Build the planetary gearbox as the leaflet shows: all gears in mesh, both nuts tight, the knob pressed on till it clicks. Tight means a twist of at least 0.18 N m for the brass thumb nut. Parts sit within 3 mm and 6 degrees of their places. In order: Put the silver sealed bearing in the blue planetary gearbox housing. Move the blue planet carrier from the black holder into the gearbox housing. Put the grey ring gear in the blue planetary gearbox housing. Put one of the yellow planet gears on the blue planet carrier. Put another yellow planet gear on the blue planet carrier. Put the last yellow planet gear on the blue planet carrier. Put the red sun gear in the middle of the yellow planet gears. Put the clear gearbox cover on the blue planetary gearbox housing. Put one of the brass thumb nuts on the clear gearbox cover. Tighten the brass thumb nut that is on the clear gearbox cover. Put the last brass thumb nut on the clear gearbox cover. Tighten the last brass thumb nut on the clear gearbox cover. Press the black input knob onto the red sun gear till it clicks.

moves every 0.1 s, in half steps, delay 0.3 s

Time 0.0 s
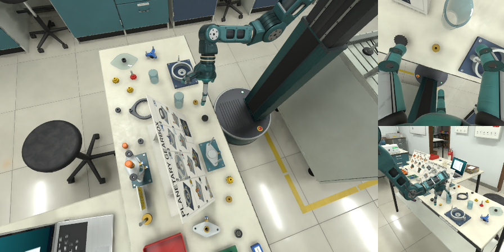C567 R524670373491600497486502599148t500416653i573542653m427542653e589617411

hold
R501494498499502502500t500506500i495497500m505497500
R505486496t500512500i490494500m510494500
R510474492495506504500t500511500i490494500m510494500
R514462490492512509500t500509500i491495500m509495500
R518454488489520512500t500506500i491495500m509495500
R519448486487526513500t500505500i491495500m509495500
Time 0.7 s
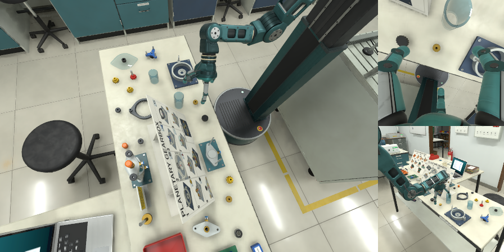C567 R524667372489599495488504599130t500427653i563537653m437537653e591618411

R522444486485528512500t500505500i491495500m509495500
R523440484483530510500t500507500i491495500m509495500
R520442485483528508500t500508500i491495500m510494500
R517446485486522507500t500508500i490494500m510494500
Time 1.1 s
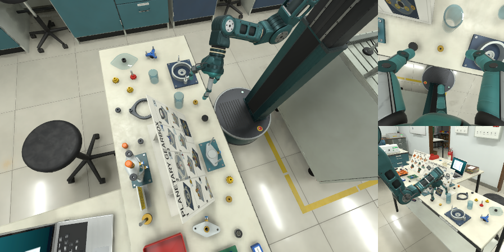C567 R528657369480597489504512599109t500434653i553531653m447531653e601621413

R513456487489516505500t500508500i490494500m510494500
R510470492493510503500t500508500i490494500m510494500
R506484494t500508500i489494500m511494500
Rt500509500i489494500m511494500
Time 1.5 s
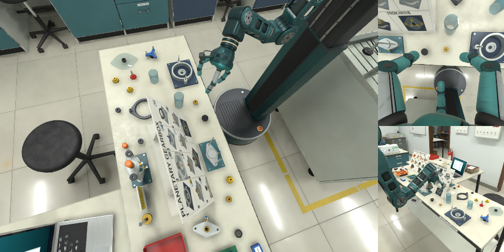C567 R532645366472595483520523595085t500444653i542524653m459524653e607623415

R500498500t500512500i489494500m510494500
Rt500512500i495497500m505497500
Rt500513499i496498499m504498499
Rt500503499i497498499m503498499
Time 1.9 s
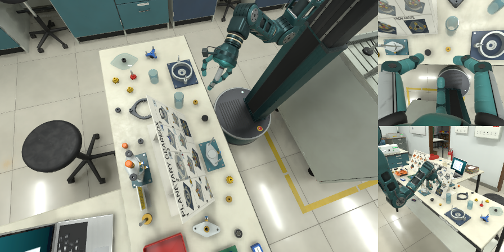C567 R533643365472594482521524595058t500456653i529517653m471517653e607623415

Rt500510497i485491494m515491494
Rt500504500i499500500m501500500 B501500502
B506500509
Ri502501501m498501501 B513500521
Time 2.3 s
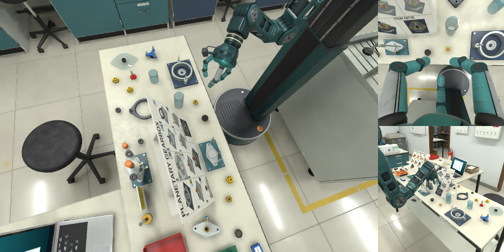C567 R533643365472594482521524595040t500466652i522513651m478513651e607623415

R498502496t500501501i503502501m497502501 B521501533
B528501544
Rt500501500 B534502553
B540502562
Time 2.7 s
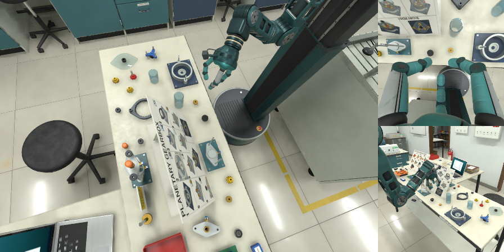C567 R532643358472594480516525596038t500470652i522513652m478513652e603623411

R500500497 B544503569
B548503574
B551504579
B553504581
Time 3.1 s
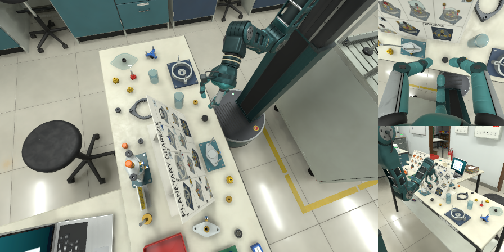C567 R530643334476594476499524597040t500471652i525514652m475514652e592623399

B552504582
B551504580
B550504578
B548503573
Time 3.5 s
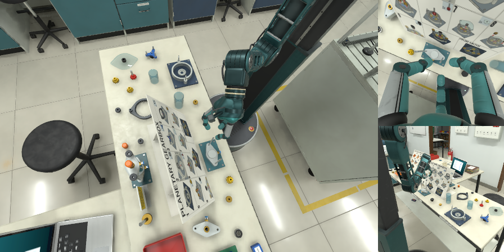C567 R535643301483594471477524594040t500471652i525514652m475514652e580623379

B544503566
B539503560
B533502551
B526502539
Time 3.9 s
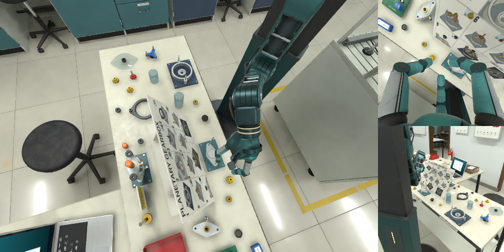C567 R546643273489594468457524587041t500471652i525514652m475514652e574623359

R501498504 B519501529
B512501518
hold
R499498504
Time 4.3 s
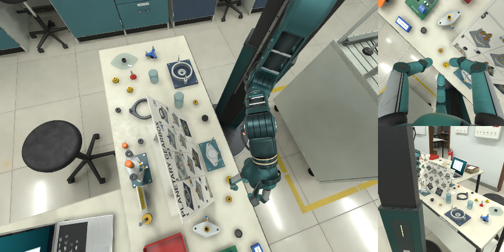C567 R556644258493594467446524581041t500471652i525514652m475514652e572623346

hold
hold
hold
hold
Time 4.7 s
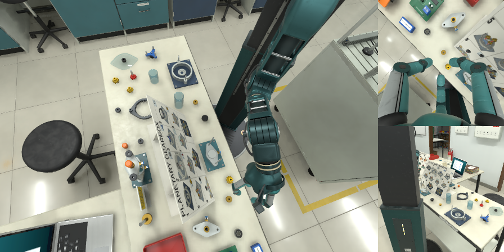C567 R556643257493594467446524580041t500471652i525514652m475514652e571623345

hold
hold
hold
R503502491
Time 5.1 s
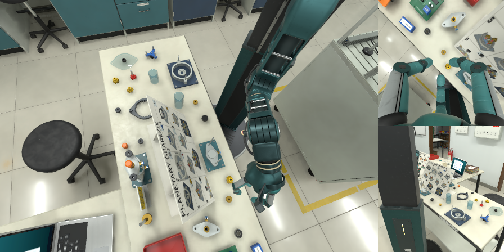C567 R556643257494594467446524580041t500471652i525514652m475514652e572623345

R505506479500502500500
R508512460498504498500
R509518442495508495500
R512522423495514493500
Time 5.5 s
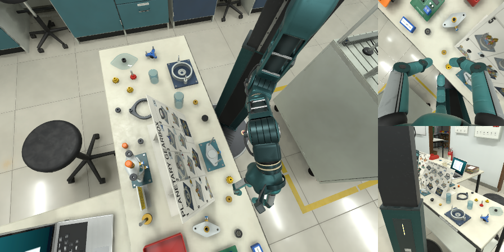C567 R557644255493594467446524580041t500471652i525514652m475514652e571623344

R516526412494518491500
R517524416493516493500
R513520431493512495500
R508514452495506497500
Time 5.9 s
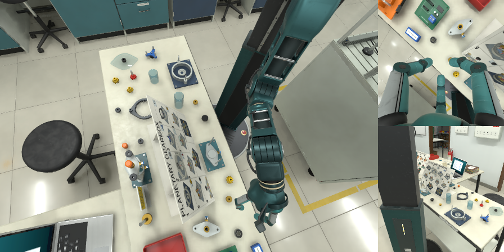C567 R559648241495594465455529584041t500471652i525514652m475514652e571621336

R505508471495504497500
R502502488498502498500
R502500498
R500500500
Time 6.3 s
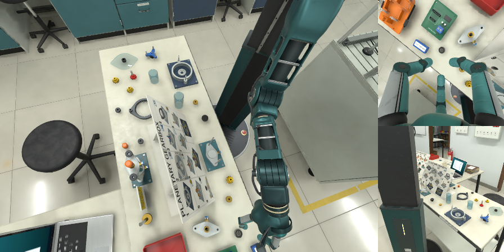C567 R561652229496593463461533586041t500471652i525514652m475514652e571618329

hold
hold
R500508500e500510500
R500524500e500524500
